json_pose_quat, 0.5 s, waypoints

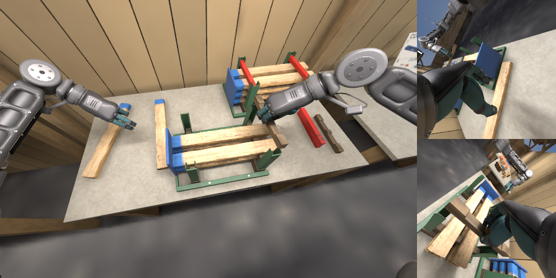R 479 -263 235, 25 0 -97, 1 100 0, 17, tips 15 30 124, 23 61 126, 6 62 125, -10 43 56. L 602 253 177, 26 -21 -94, 60 80 -1, 65, tips 15 -7 124, 24 -87 125, 6 -87 125, -10 -41 66. Base. Head -10 60. Camera 226 -11 606, 49 -9 -87, -17 -98 0
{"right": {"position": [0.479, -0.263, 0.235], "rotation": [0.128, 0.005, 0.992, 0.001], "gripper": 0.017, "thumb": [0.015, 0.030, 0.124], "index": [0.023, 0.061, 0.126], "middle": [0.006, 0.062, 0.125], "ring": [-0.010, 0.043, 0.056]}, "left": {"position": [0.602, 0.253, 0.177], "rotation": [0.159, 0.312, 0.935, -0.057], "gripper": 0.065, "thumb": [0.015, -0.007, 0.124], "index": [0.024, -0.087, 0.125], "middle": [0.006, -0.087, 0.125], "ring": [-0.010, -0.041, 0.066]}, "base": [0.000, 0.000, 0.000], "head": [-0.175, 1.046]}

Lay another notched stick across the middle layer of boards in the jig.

{"right": {"position": [0.479, -0.258, 0.236], "rotation": [0.127, 0.004, 0.992, 0.002], "gripper": 0.002, "thumb": [0.016, 0.047, 0.119], "index": [0.022, 0.051, 0.122], "middle": [0.006, 0.055, 0.122]}, "left": {"position": [0.669, 0.406, 0.064], "rotation": [0.168, 0.131, 0.977, -0.021], "index": [0.024, -0.086, 0.125], "ring": [-0.010, -0.041, 0.065]}}
